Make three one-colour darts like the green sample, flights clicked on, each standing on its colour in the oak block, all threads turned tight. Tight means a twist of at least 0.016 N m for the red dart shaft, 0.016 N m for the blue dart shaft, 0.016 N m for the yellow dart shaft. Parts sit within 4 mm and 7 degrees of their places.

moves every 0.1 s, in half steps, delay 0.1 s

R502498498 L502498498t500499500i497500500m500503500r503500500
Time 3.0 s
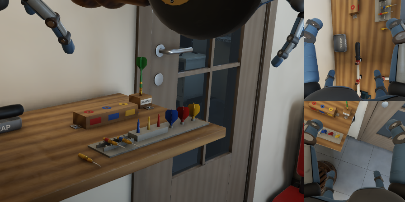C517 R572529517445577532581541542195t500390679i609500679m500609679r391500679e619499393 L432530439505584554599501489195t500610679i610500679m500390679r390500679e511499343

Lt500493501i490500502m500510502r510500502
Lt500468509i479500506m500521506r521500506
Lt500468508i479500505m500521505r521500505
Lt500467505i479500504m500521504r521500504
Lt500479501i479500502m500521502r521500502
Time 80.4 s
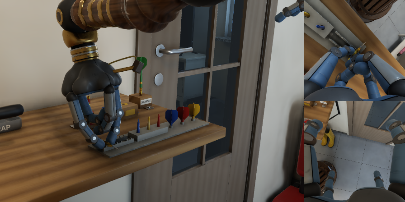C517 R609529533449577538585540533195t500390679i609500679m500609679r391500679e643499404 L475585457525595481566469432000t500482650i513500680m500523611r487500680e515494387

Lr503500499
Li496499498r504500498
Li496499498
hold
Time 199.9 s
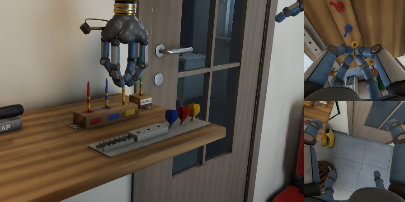C517 R609529533449577538585540533195t500390679i609500679m500609679r391500679e643500404 L481565520500600499403501525015t500517679i517500679m500482679r483500678e485466420

L500498498500402502500
L502498498500402500500
L502500496500402500500
L500498498500402502500e514502506
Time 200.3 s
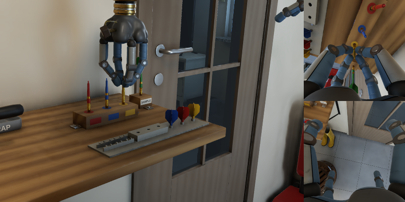C517 R609529533449577538585540533195t500390679i609500679m500609679r391500679e643500404 L480565520501600500417500444015t500517679i517500679m500482679r483500678e490470419

L502498498500402502500
L500498498500402500500
L502500496500402500500
L502498496500404500500
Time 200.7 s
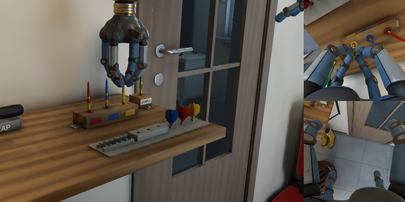C517 R609529533449577538585540533195t500390679i609500679m500609679r391500679e643500404 L480566520501600500469500405015t500517679i517500679m500482679r483500678e492471419

L500498498500404500500
L500498498500402502500
L502498496500402502500
L502498498500402500500e512500506
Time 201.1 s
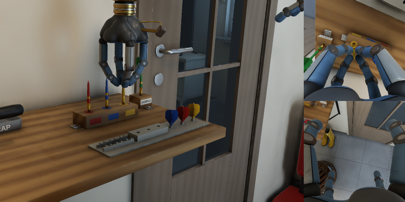C517 R609529533449577538585540533195t500390679i609500679m500609679r391500679e643500404 L481566520500600500550500413015t500517679i517500679m500482679r483500678e498474419

L500498498500402500500
L500498498500402502500
L502498498500402500500
L500498498502402500500
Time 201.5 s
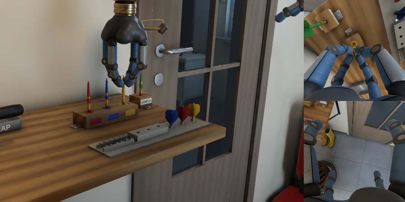C517 R609529533449577538585540533195t500390679i609500679m500609679r391500679e643500404 L480566520500600500592500462015t500517679i517500679m500482679r483500678e500475419

L500498496500404502500
L502498496500404502500e510496508
L502498498500402500500
L500498498500402500500
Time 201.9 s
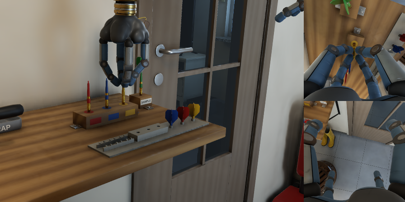C517 R609529533449577538585540533195t500390679i609500679m500609679r391500679e643499404 L481566520500600500594500535015t500517679i517500679m500482679r483500678e504476420

L500498498500402500500
L500498496500402502500
L502498496500422502500
L502498496500460500500
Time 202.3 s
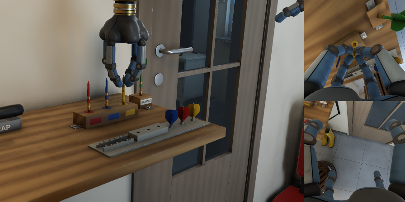C517 R609529533449577538585540533195t500390679i609500679m500609679r391500679e643499404 L480566520500600500547500589015t500517679i517500679m500482679r483500678e507476421

hold
hold
Lt500498500i498500500m500502500r501500500
L500498498t500495500i495500500m500505500r504500500
Lt500495500m500505500
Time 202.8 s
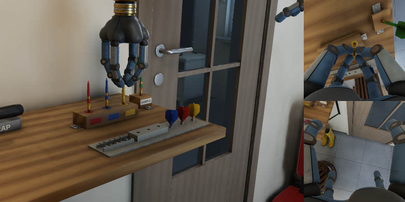C517 R609529533449577538585541533195t500390679i609500679m500609679r391500679e643499404 L481566520500600500537500593014t500516679i517500679m500483679r483500678e508477421

Lt500495500i495500500m500506500r504500500
Lt500495500i495500500m500506500r505500500
Lt500496500i494500500m500506499r505500500
Lt500500499i498500499m500502499r506500500
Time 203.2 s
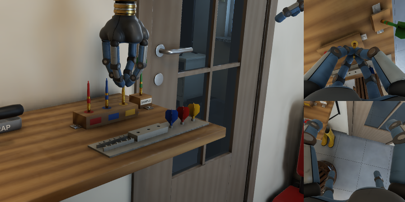C517 R609529533449577538585541533195t500390679i609500679m500609679r391500679e643499404 L481565520500600500537500593004t500511680i513500680m500488680r487500679e508476421

Lr507500499
Lt500490495i487500493m500514493r511500494
Lt500482491i476500486m500524486r520500486
L500500498t500483491i475500485m500524485r520500485
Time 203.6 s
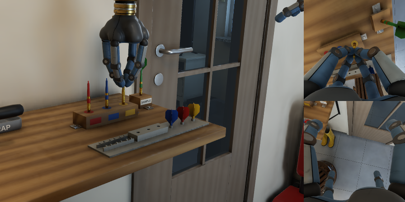C517 R609529533449577538585541533195t500390679i609500679m500609679r391500679e643499404 L481565520500600500537500593001t500510679i511500680m500489680r490500680e508476421

L500502498i477500485
L500506496500504500500
L500506496500538500500t500482489i475500483m501526482r523500484
L502506496500578500500t500480487i472501480m501530479r526500481
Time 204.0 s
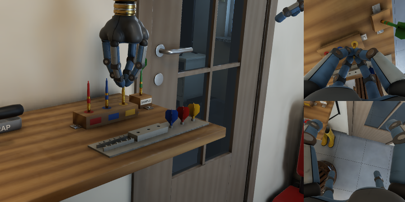C517 R609529533449577538585541533195t500390679i609500679m500609679r391500679e643499404 L480566521500600500538500592000t500509679i510500679m500490680r490500679e508476421

L502506496500596500500t500478486i470501479m501531478r528500480
L500506496500600500500t500479486m502531478e478494500
L500506496500600500500
L500506494500600498500r528499480
